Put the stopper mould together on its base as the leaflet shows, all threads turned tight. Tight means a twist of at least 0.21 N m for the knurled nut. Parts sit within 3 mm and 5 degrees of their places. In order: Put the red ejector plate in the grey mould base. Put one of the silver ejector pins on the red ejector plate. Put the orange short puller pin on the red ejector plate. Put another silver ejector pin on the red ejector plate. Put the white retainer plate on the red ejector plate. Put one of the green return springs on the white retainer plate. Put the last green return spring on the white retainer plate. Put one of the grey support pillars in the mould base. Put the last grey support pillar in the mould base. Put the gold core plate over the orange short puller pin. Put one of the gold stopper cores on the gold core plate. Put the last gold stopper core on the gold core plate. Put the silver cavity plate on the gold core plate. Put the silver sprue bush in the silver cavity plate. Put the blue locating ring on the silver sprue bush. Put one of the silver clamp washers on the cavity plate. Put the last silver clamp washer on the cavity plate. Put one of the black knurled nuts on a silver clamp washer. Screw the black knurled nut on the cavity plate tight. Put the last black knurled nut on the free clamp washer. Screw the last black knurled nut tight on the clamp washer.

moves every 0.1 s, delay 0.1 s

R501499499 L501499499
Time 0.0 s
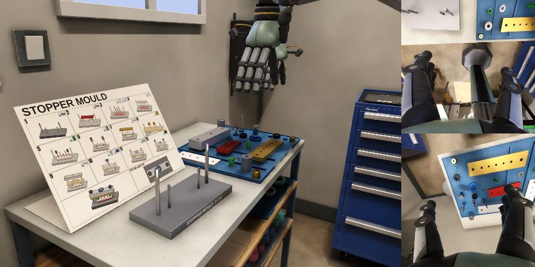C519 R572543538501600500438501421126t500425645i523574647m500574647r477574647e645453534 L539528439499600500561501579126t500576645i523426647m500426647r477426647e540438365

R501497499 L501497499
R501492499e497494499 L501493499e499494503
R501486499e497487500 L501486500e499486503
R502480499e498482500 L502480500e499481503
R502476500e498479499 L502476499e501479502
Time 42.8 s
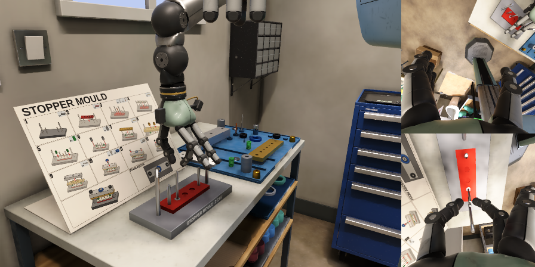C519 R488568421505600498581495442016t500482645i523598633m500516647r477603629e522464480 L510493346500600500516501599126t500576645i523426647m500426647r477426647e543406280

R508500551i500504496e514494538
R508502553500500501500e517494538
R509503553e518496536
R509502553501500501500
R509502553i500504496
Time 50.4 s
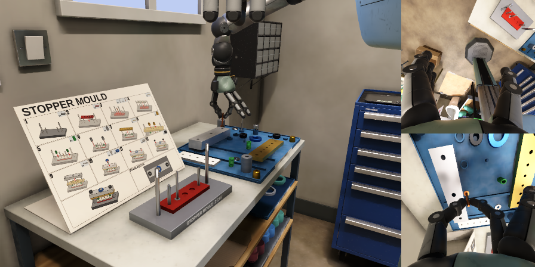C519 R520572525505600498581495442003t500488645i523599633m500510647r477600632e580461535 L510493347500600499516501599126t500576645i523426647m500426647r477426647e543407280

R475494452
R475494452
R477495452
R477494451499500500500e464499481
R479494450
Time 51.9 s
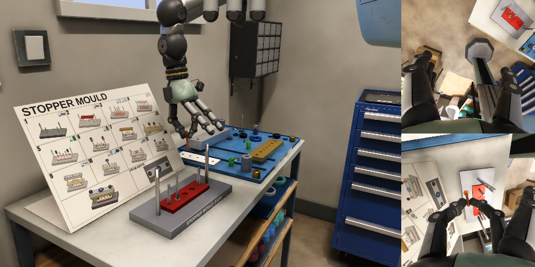C519 R491564442517598488579479443003t500488645i523599633m500510647r477600632e529462495 L510493346500600499516501599126t500576645i523426647m500426647r477426647e543407280

R497505449496499494500
R497515456496500495500
R498526469497500497500
R500530483
R501525493499500500500
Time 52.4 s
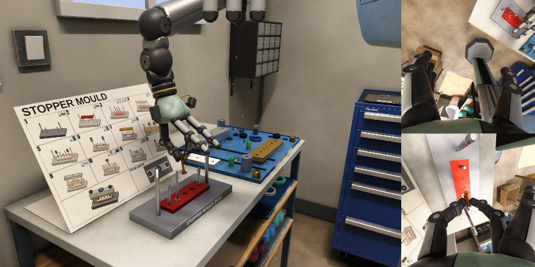C519 R489574421525595483578470444003t500488645i523599633m500510647r477600632e522471476 L510493346500600499516501599126t500576645i523426647m500426647r477426647e543407280

R502517499
R501509501
R501505501
hold
hold
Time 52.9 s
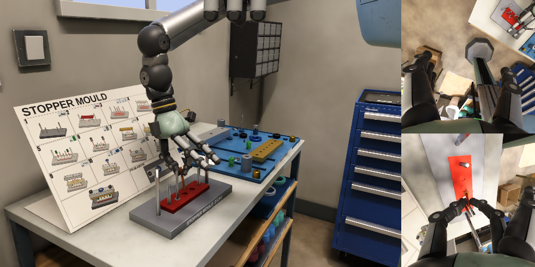C519 R489579421525595483577470444003t500488645i523599633m500510647r477600632e522475474 L510493346500600499516501599126t500576645i523426647m500426647r477426647e543407279

hold
hold
R502499501
hold
hold
hold
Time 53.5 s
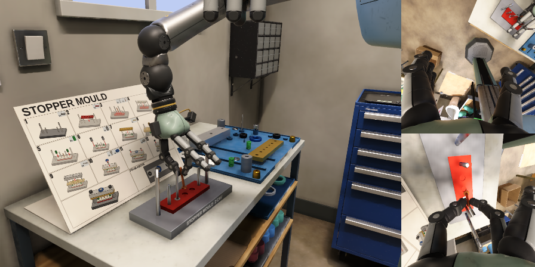C519 R489579421525595483577470444003t500488645i523599633m500510647r477600632e522475474 L510493346500600499516501599126t500576645i523426647m500426647r477426647e543407279

hold
hold
hold
hold
hold
R502499502
R502499503
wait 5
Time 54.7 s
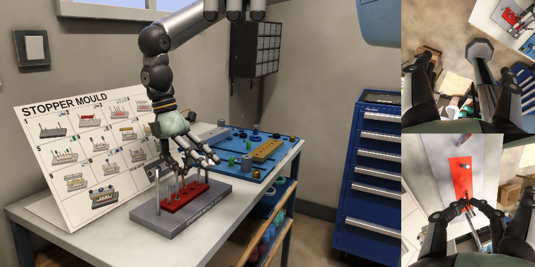C519 R489579421525595483577470444003t500488645i523599633m500510647r477600632e522475475 L510493346500600499516501599126t500576645i523426647m500426647r477426647e543407279

R502501501
R502502501
R503503501
R503503501
R502504501
R502504501
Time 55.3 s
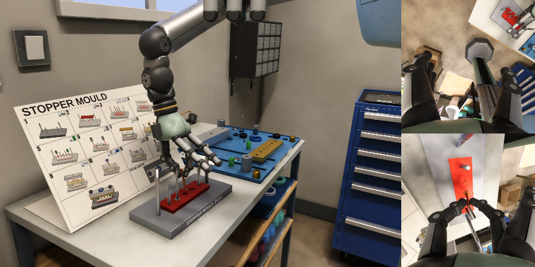C519 R489581422525595483578470444003t500488645i523599633m500510647r477600632e523476475 L510493346500600499516501599126t500576645i523426647m500426647r477426647e543407279

R502503501
R502502501
hold
R501501501
R500501501
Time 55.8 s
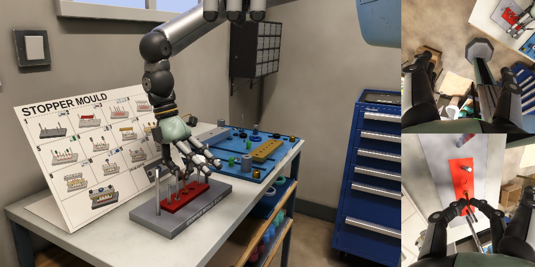C519 R490583422525595483577470444003t500488645i523599633m500510647r477600632e523477474 L510493346500600499516501599126t500576645i523426647m500426647r477426647e543407279

R501501501
R500501501
R500501502501500501500
R503501500504500504500
R505500498507500508500
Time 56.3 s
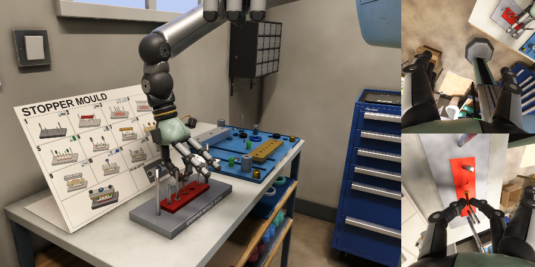C519 R489584422524596484578472444003t500488645i523599633m500510647r477600632e523477474 L510493346500600499516501599126t500576645i523426647m500426647r477426647e543407279

R507499496508500511500
R507499496508500511500
R506499498506500509500e498495498
R504499499504500506500
hold
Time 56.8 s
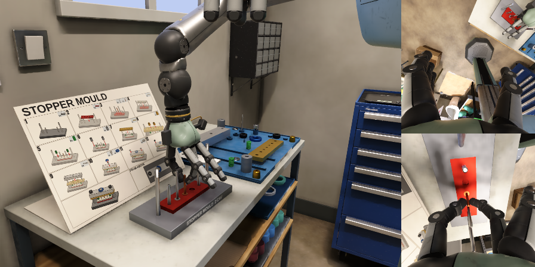C519 R491584420507600497581493442003t500488645i523599633m500510647r477600632e522475475 L511493346500600499516501599126t500576645i523426647m500426647r477426647e543407279

hold
hold
hold
Rm500499499
Rt500501500m500499500
Rt500499500m500501500
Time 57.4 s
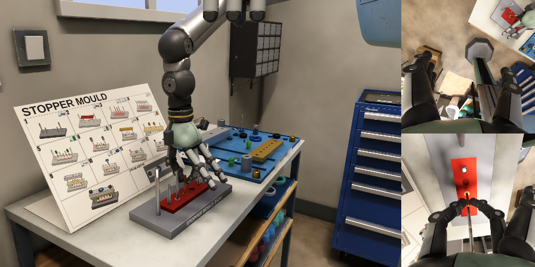C519 R491584420505600498581495442004t500489645i523599633m500510647r477600632e522475475 L510493346500600499516501599126t500576645i523426647m500426647r477426647e543407279

hold
Rt500498500m500501500
Rm500501500
Rt500497500m500503500
Rt500495500i500502498m500505500r500501499
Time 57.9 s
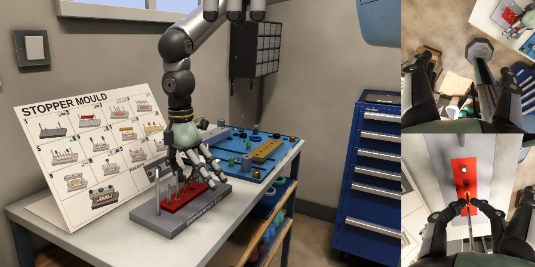C519 R491584420505600498581495442007t500487645i523599633m500511647r477600632e522475475 L510493346500600499516501599126t500576645i523426647m500426647r477426647e543407279

Ri500503497r500502498
Ri500503497
Rr500503497
Ri500502499
Rr500504496
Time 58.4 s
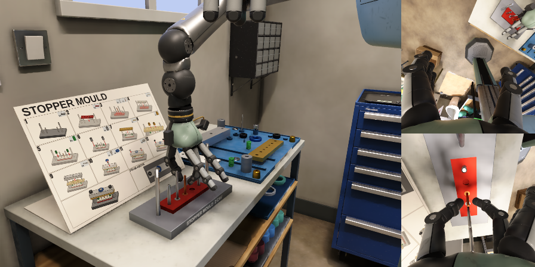C519 R491584420505600498581495442016t500482645i523603629m500516647r477600632e522475475 L510493346500600499516501599126t500576645i523426647m500426647r477426647e543407279

hold
R501498501r500503498
R501491501
R501482502r500503497
R501471509
R502464518r500501499
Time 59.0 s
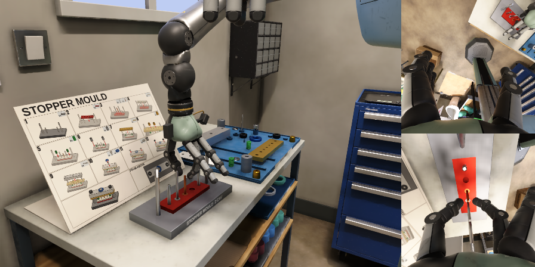C519 R491577422505600498581495442016t500482645i523603629m500516647r477602629e523470478 L510493346500600499516501599126t500576645i523426647m500426647r477426647e543407279

R501468531500500501500
R502479545
R502490553500500501500
R503498555501500501500e518492535
R505502554501500501500e520494533
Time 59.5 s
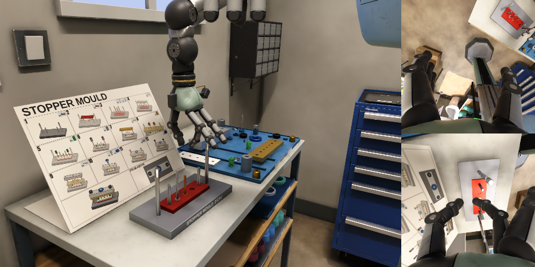C519 R492567446503600499581497442016t500482645i523603629m500516647r477603629e531462498 L510493346500600499516501599126t500576645i523426647m500426647r477426647e543407279

R509503553500500501500e523495534
R512503553500500501500
R514503553
R516503553
R517503552
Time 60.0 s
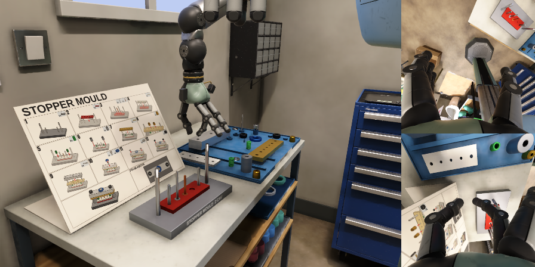C519 R499569475502600499581497442016t500482645i523603629m500516647r477603629e546461517 L511493346500600499516501599126t500576645i523426647m500426647r477426647e543407279

R519503551
R521503550
R523502549e532496521
R524502549
R524502548500500500500
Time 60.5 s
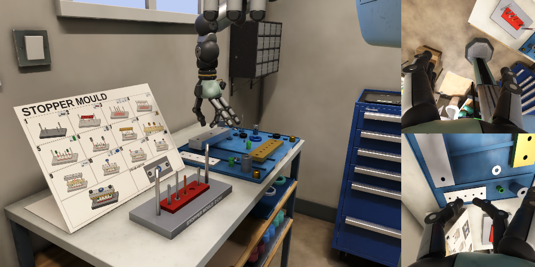C519 R510571502502600498581497442016t500482645i523603629m500516647r477603629e566459530 L511493347500600499516501599126t500576645i523426647m500426647r477426647e543406279

R526503548500500499500
R527503548500500499500
R527503547500500499500
R527502546500500499500
R527502546500500499500
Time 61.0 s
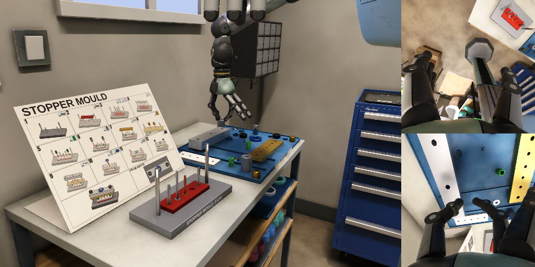C519 R525573529504600497581495442016t500482645i523603629m500516647r477603629e584460536 L511493347500600499516501599126t500576645i523426647m500426647r477426647e543406280

R527503546500500499500
R527503546499500499500
R527502546
R527502546500500499500
R524501541
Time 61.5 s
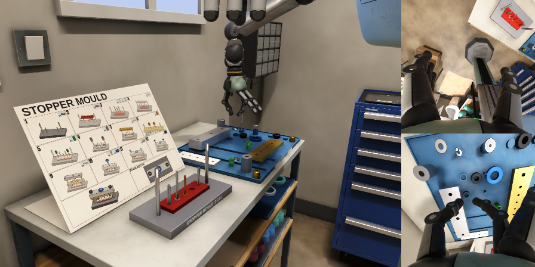C519 R540575555506600495581492442016t500482645i523603629m500516647r477603629e594461538 L511493347500600499516501599126t500576645i523426647m500426647r477426647e543406280

R521501536
R516501526
R511500518
R507499510500500499500
R504499505
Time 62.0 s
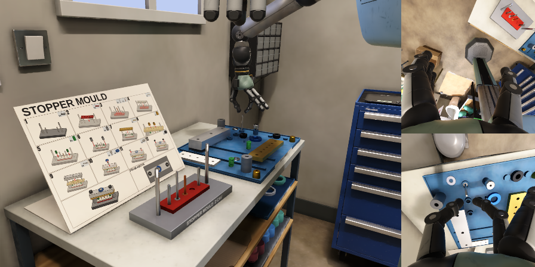C519 R548576568507600495581491442016t500482645i523603629m500516647r477603629e595462538 L511493347500600499516501599126t500576645i523426647m500426647r477426647e543406280

hold
hold
hold
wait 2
R501498497
hold
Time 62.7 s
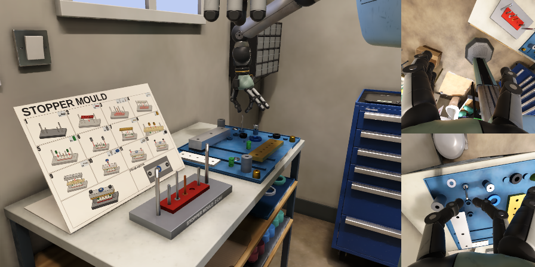C519 R548576569507600495581491442016t500482645i523603629m500516647r477603629e595462538 L511493347500600499516501599126t500576645i523426647m500426647r477426647e543406280

hold
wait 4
R500506498501501500500
R500512498
R500514499
R501514499
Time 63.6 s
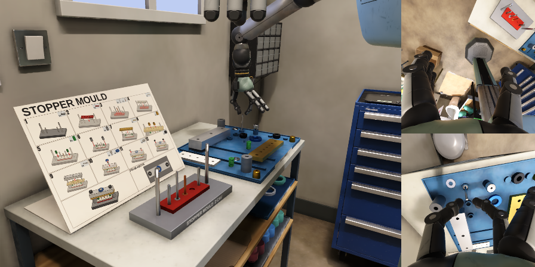C519 R548580568508600496581491441016t500482645i523603629m500516647r477603629e593464538 L511493347500600499516501599126t500576645i523426647m500426647r477426647e543406280

R501510499
R501504499
hold
R501499498
hold
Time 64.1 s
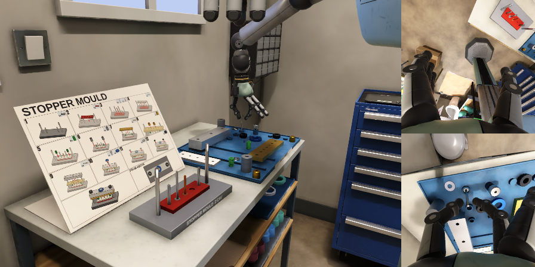C519 R548584568508600496581491441016t500482645i523603629m500516647r477603629e591465538 L511493347500600499516501599126t500576645i523426647m500426647r477426647e543406280

hold
Rt500503500m500498500
Rt500506500m500494500
hold
Rt500506500m500494500
Rt500506500m500494500
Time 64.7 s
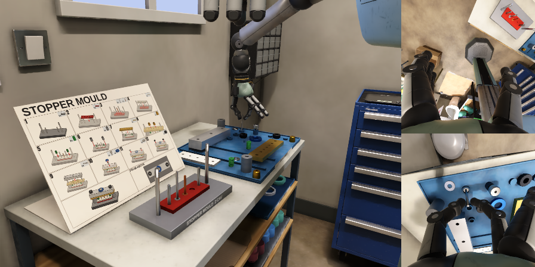C519 R548584568507600496581491441005t500487645i523603629m500510647r477603629e591465538 L511493347500600499516501599126t500576645i523426647m500426647r477426647e543406280

Rt500506500m500494500
Rt500502499i500499501m500497498r500499501
Ri500498502r500498502
Rr500497503
Rr500497503
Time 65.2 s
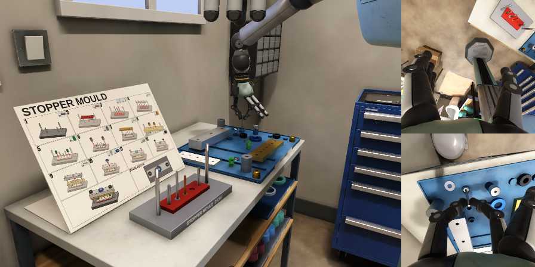C519 R548584568507600496581491441003t500489645i523601630m500510647r477601630e591465538 L511493347500600499516501599126t500576645i523426647m500426647r477426647e543406280

hold
Rm500497499r500499500
hold
R501498499
R501492499
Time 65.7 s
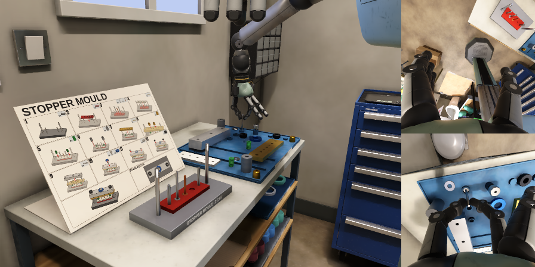C519 R548584568507600496581491441003t500489645i523601631m500510647r477596635e591465538 L511493347500600499516501599126t500576645i523426647m500426647r477426647e543406280

R500485499
R499477497
R496470492
R490471480501500501500
R483476469
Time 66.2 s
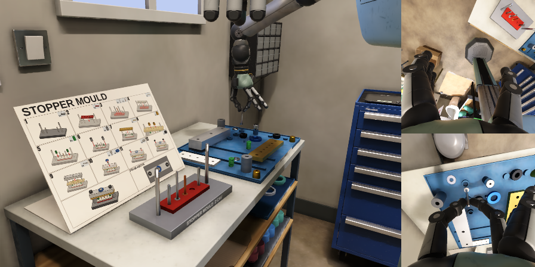C519 R545572564506600497581493441003t500489645i523601631m500510647r477595636e597461539 L511493347500600499516501599126t500576645i523426647m500426647r477426647e543406280

R477484462
R473491457500500501500
R472495455
R473495455500500501500
R473494454
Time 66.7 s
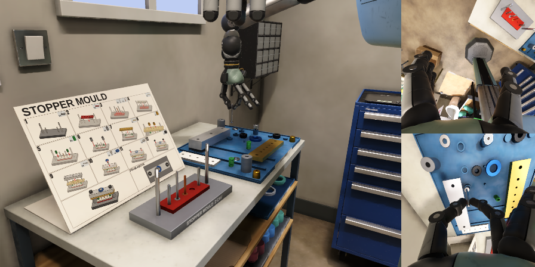C519 R530567542505600497581495441003t500489645i523601631m500510647r477595636e592460538 L510493347500600499516501599126t500576645i523426647m500426647r477426647e543406280

R474494454500500501500
R475495454
R476495453e468498492
R476494452e466498490
R477494452e466498488
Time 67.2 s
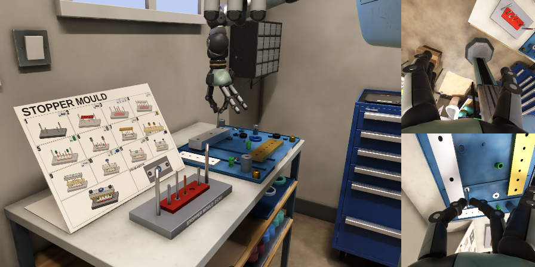C519 R515564517504600498581495441003t500489645i523601631m500510647r477595636e577460534 L511493347500600499516501599126t500576645i523426647m500426647r477426647e543407280

R479495452
R480495452499499499500
R481495451498499499500
R483494450498500498500
R485495450498500497500e464500476
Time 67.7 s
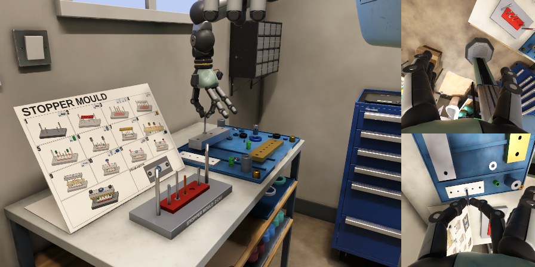C519 R504562490506600496581493442003t500489645i523601631m500510647r477595636e558460525 L510493347500600499516501599126t500576645i523426647m500426647r477426647e543406280

R486495449498500497500e463491472
R489494449497500497500e465491472
R491494449497500496500e468497471 Le498499501
R493496448496500495500e468495468
R495495448496500495500e472495466
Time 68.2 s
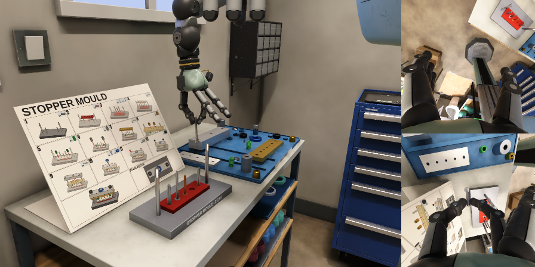C519 R497560462514599491580484442003t500489645i523601631m500510647r477595636e540457510 L511493346500600499516501599126t500576645i523426647m500426647r477426647e543406279

R494493449496500495500
R496496449496500495500
R495503450496500495500
R496512453497499495500
R498522464498499497500
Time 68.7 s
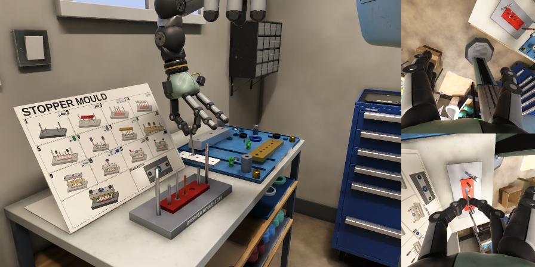C519 R493561434523596485578472444003t500489645i523601631m500510647r477595636e527461491 L510493346500600499516501599126t500576645i523426647m500426647r477426647e543406280

R499529478498500498500
R500527490
R501520497
R501512500
R502507501
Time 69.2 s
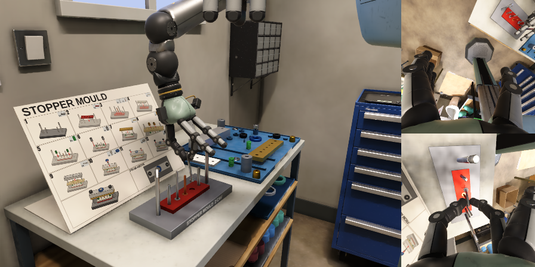C519 R493573428525595483578470445003t500489645i523601631m500510647r477595636e524469483 L510493346500600499516501599126t500576645i523426647m500426647r477426647e543406279

hold
R501500501
hold
hold
hold
hold
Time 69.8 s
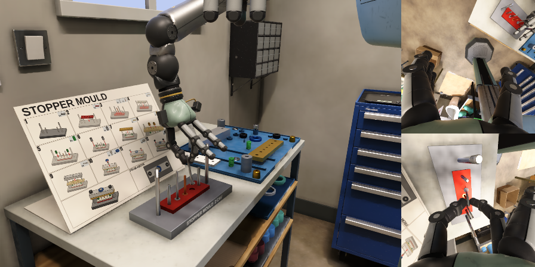C519 R493574428525595483578470445003t500489645i523601631m500510647r477595636e524470483 L510493346500600499516501599126t500576645i523426647m500426647r477426647e543406279

R502499502
hold
hold
hold
hold
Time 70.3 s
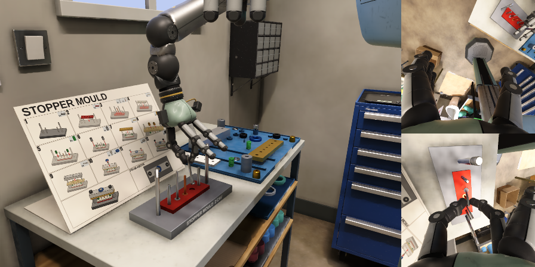C519 R493574428525595483578470445003t500489645i523601631m500510647r477595636e524470483 L510493346500600499516501599126t500576645i523426647m500426647r477426647e543406279

hold
hold
hold
hold
R501501501
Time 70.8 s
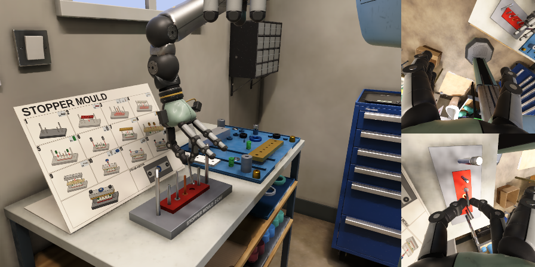C519 R493574428525595483578470445003t500489645i523601631m500510647r477595636e524470483 L510493346500600499516501599126t500576645i523426647m500426647r477426647e543406279

R501502502
R502503502
R502503501
R502504501
R501504501
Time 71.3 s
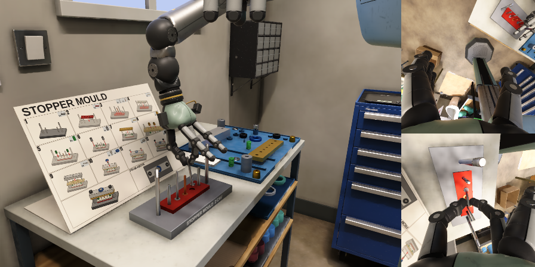C519 R493576429525595483578470445003t500489645i523601631m500510647r477595636e524471483 L510493346500600499516501599126t500576645i523426647m500426647r477426647e543406279

R501503501
R501502500
R502502500
R502501501
R501501502
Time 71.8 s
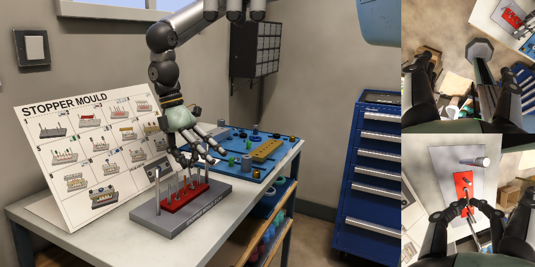C519 R493578429525595483578470445003t500489645i523601631m500510647r477595636e524472482 L510493346500600499516501599126t500576645i523426647m500426647r477426647e543406279

R500501502
R500501501
R500501501501500501500
R504501499504500505500
R508500496507500509500
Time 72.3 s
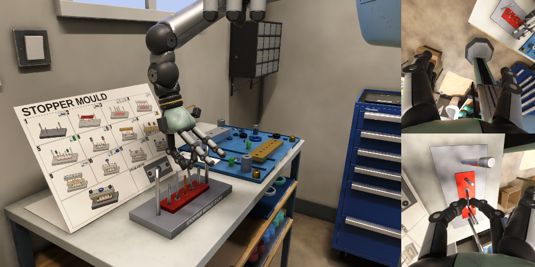C519 R493579429522597486578474444003t500489645i523601631m500510647r477595636e524472482 L510493346500600499516501599126t500576645i523426647m500426647r477426647e543406279

R509499495509500512500
R509499495509500512500
R507499496507500509500e498495496
R504499498504500506500e497494495
R502499499e499497498
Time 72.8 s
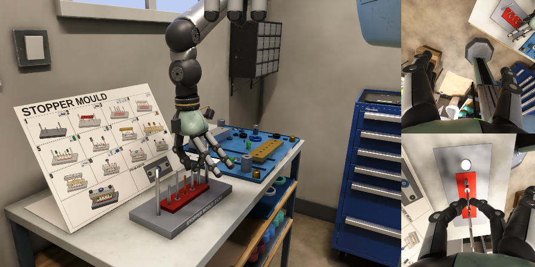C519 R496579426504600500581496442003t500489645i523601631m500510647r477595636e524469482 L511493346500600499516501599126t500576645i523426647m500426647r477426647e543407279

hold
hold
hold
Rt500501499i500499500m500498499r500505495
Rt500488503m500511503r500506495
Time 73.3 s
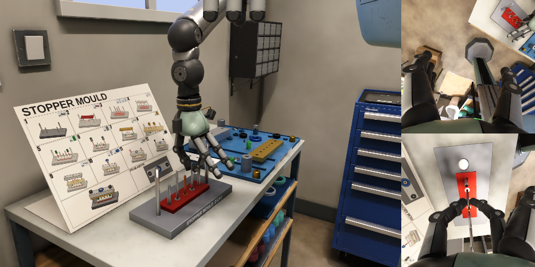C519 R496579426504600500581497442003t500489645i523600632m500510647r477595636e524469482 L510493346500600499516501599126t500576645i523426647m500426647r477426647e543407279

Rt500457504i500501499m500541505r500509492
Rt500428493i500503497m500575493r500506494
Rt500423479m500576480r500506494
Rt500448479m500551478
Rt500471483m500524485
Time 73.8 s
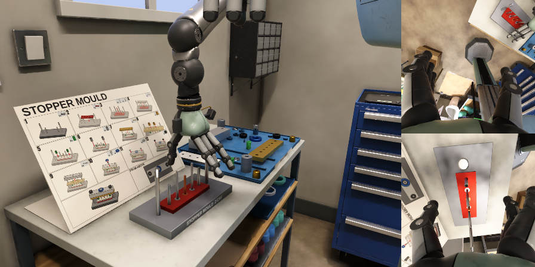C519 R496579426504600500581496442126t500413637i523602629m500591637r477599632e524469482 L510493346500600499516501599126t500576645i523426647m500426647r477426647e543407279

Rt500485488i500501499m500511492
hold
hold
Rm500501499
R501498501t500500501i500498501m500498501r500501498
